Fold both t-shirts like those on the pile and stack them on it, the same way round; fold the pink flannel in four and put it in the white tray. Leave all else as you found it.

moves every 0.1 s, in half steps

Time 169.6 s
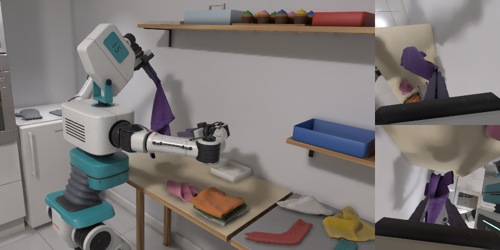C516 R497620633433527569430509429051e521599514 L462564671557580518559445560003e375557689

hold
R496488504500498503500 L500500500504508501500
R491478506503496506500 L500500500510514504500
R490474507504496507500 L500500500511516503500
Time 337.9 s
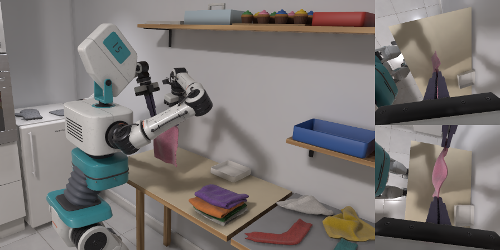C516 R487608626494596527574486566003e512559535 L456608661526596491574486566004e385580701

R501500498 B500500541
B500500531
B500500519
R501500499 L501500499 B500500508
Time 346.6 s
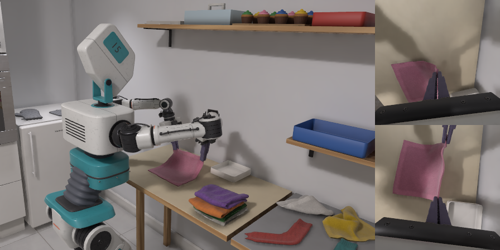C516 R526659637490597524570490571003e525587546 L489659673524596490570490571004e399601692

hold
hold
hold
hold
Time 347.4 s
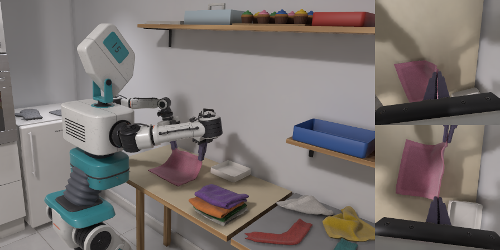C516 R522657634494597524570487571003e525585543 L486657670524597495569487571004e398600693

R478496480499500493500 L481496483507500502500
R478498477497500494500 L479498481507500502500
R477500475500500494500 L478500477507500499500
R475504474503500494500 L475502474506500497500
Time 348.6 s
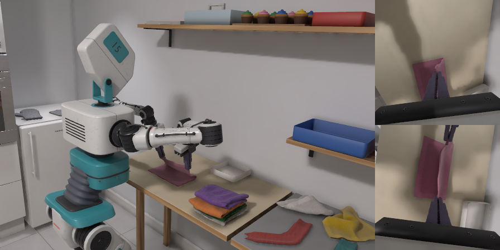C516 R505664617508594533567471568003e524586525 L470664653532594509567471568004e391602696

R478528477504500496500 L478528477504500496500
R478528480506500494500 L481528480504500496500
R482526481504500496500 L482526481504500496500e500506500
R485524484503500497500 L483524483503500497500e500508500
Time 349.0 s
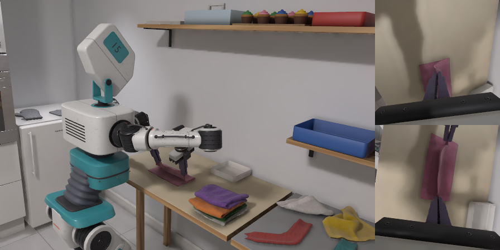C516 R501670612511593536566466567003e523590521 L465670649535593512566466567004e390605696

R486522486 L486522486503500497500e500510500
R486522486501500499500 L486522486e501514499
R488522487503500497500 L488522487503500497500
R489522488 L489522488
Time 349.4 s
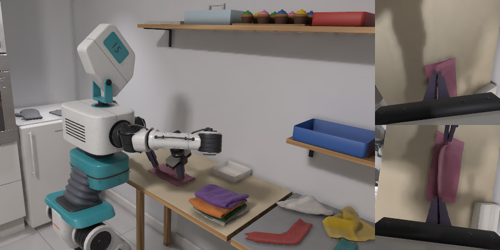C516 R498675609512592538566464566003e523593520 L462675646537592513565464567004e391608696

R492520491503500497500 L492520491503500497500
R493520493 L494518494
L496512496
hold
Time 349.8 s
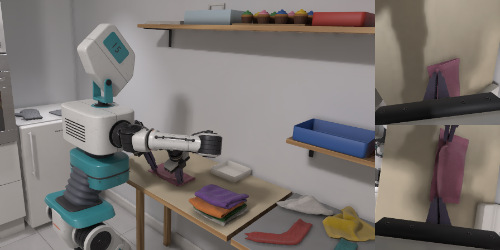C516 R497678608513591538565463566003e523595519 L461678645538591514565463566004e391610695

R500500500
hold
R500500500500500500510 L500500500500500500510
R500498500499500501507 L499500501499500501505
R500498500497500503516 L499498501497500503514
R500498500496500504500 L499498501496500504500
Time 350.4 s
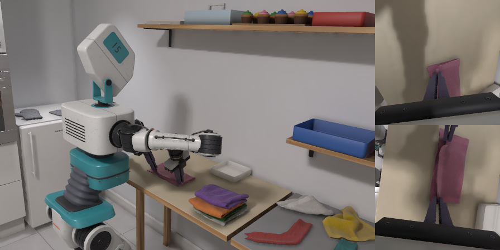C516 R497678608512592537566465567013e523594520 L461677645536592513566465567009e390610696

R500498497496500504520 L499498499496500504524
R499498496496500504500 L497498497496500504500
R497500497496500504500 L496500498496500504500
R494502494491500505500e502488514 L493502498493500507500
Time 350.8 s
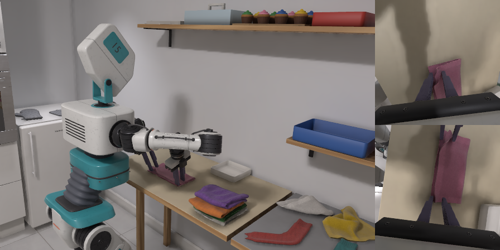C516 R496677607508594533567470568028e523594520 L460677645533594509567470568028e390610696

R492502491488500508500e502486517 L492502494490500510500
R489504488488500508500e503492511 L488504490488500511500
R488504484490500510500e500496506 L483504488488500511500
R485502484488500511503 L482504487490500510500
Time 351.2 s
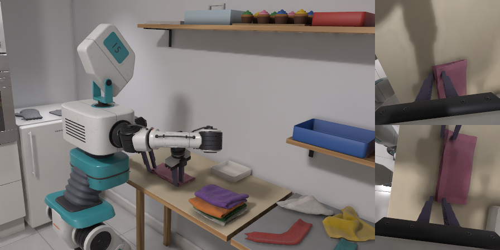C516 R494678604502597525569481570028e524592522 L457678642525597501569481570028e389610696

R485502484487500510500 L482502487490500510500
R485502484490500507500 L481502485491500508500
R485500481491500505500 L481500485493500507500
R484498480493500507500 L481498483493500507500
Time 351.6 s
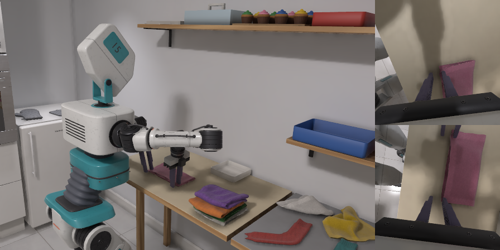C516 R491678601497598518570489571031e524591524 L453678640520598496570489571028e388611697

R485498484493500507500 L482500484493500507500
R488498487493500504500 L485500490494500506500
R492498491493498504500 L489498494494500506500
R494496497496492501500 L492494500496500504500
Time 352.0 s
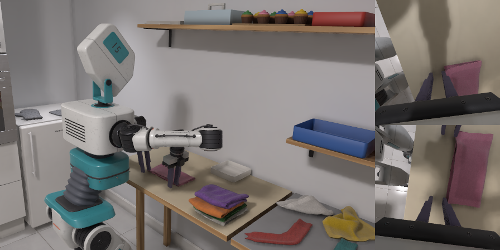C516 R488678598493599513569496572031e524591524 L450678637515598490570496571028e387611697

R499492501499486499500 L491490505497500503500
R498484504500482497500 L488482511
R500476508499482496500 L485476517500500503500
R498472513499482496500 L484468521
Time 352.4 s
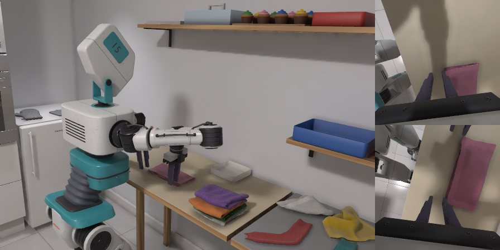C516 R488674599493599511560495580031e524589526 L448674639514598490570498571028e384609698

R498468516500482497503 L481462524499500501500
R498462518500482497500e500474517 L480456528
R501458521500482497500 L478452532499500501500
R505456526500482497500 L478448535497500503500e462464509
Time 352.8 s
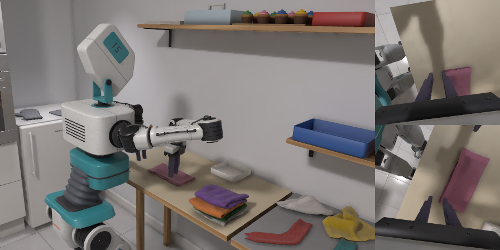C516 R488665604494599510547493588034e524584530 L442663646513598488570499571028e376604700

R505456526500484497500 L481448535e463466508
R502472517 L488466522
hold
R501500501500498500500
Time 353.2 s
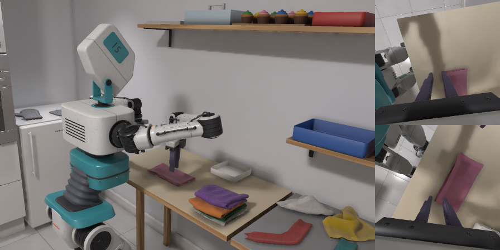C516 R488660607495599510542493591034e524581533 L440657650513598488570500571028e371599701

hold
hold
R497502514499486499500 L491492511500500500504
R495504527499472496503 L485484522500500500506
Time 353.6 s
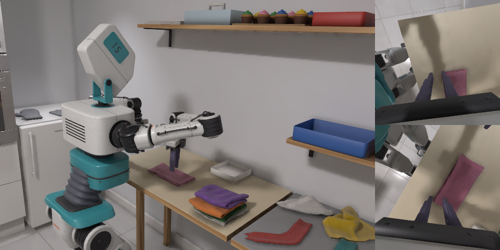C516 R488660609495599509534493594034e524581535 L439656652512598488570500571028e370599702

R494506534499466496500 L481480526
R495506532500466497505 L481480524500500500508
R495506532500466497500 L482482522
R495506532499466496500e498492541 L484482521
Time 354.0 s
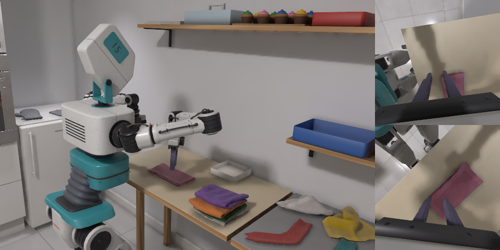C516 R487662616496600507508493599039e524581545 L435652657513598488570500571036e363598702

R495508530499466496500 L485484522
R497508528499466496503 L485484522500500500504
R496508528500466497500 L485484519
R495508527500466497500 L485484519
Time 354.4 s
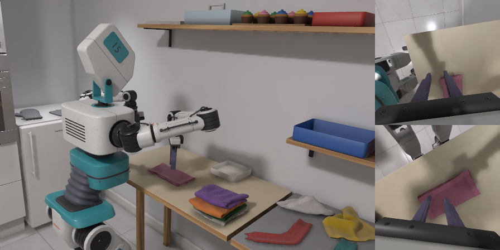C516 R486663622497600505482495598042e523580554 L432648662513598488570500571040e357596702

R495510524500468497500 L488484520
R497512523500472497500 L488484520501500501504
R497512523497472497500 L488486517
R497514523497472497503 L490486515
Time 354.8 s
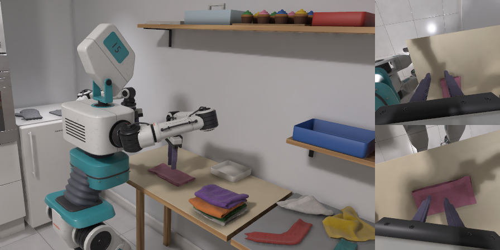C516 R485666628498600503460497591042e522582561 L429645666512599488570500571044e353595701

R497514523499472499500 L490486518
R497516520499472499500 L490486515500500500504
R497518520499472499500 L491488514
R497518520500470497500e491502525 L491488517
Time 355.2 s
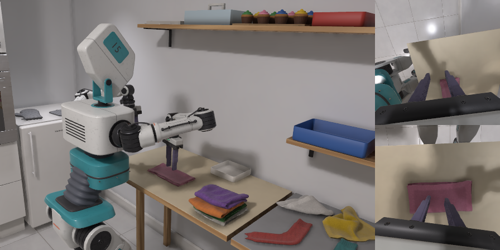C516 R484669631498600501443498582045e521584567 L427642669513598488570500571048e350595701

R498518518500470497500 L493488515
R498516516499474499500 L493488513
R500510508499484499500
L499498501
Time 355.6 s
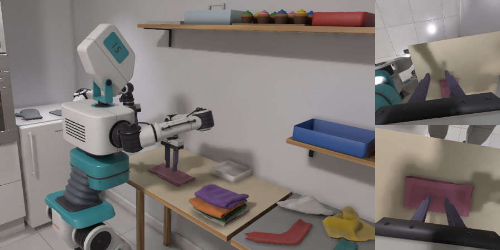C516 R484673635500600500428500570045e519585571 L426640671513598488570500571048e348594701

R500500500
hold
R500502500
R500508500
R500514500
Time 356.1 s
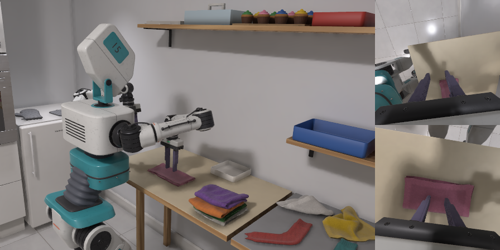C516 R484673635500600500429500570045e519586571 L426640671513598488570500571048e348594701

R500516503
R500516503
R500516500
R500516500
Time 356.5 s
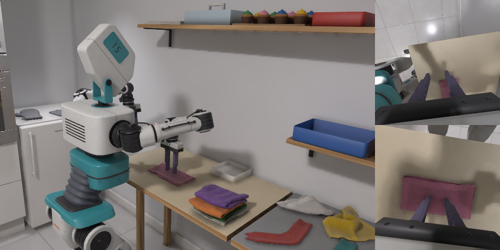C516 R484677635500600500429500570045e519588572 L426640671513598488570500571048e348594701

R500514500
R500510500
R500508500
R500508500
